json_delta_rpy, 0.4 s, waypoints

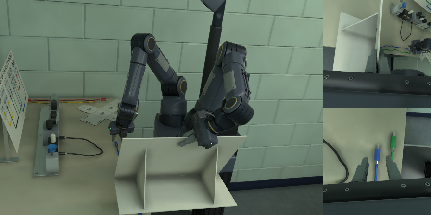R 362 -54 900, 7 -45 -89, -99 -16 0, 35. L 241 488 1202, 56 -43 -71, -3 -87 50, 3. Base. Camera 612 1435 1788, -26 -87 -42, -96 24 10

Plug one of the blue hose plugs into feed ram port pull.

{"right": {"position": {"x": 0.0, "y": -16.5, "z": -34.0}, "rotation": {"roll": 0.1, "pitch": -0.1, "yaw": 0.4}}, "left": {"position": {"x": -0.1, "y": -0.7, "z": 1.3}, "rotation": {"roll": 0.0, "pitch": 0.3, "yaw": -0.6}, "grip": 0.00}, "base": {"forward": 0.0, "left": 0.1, "turn_left": 0.0}}
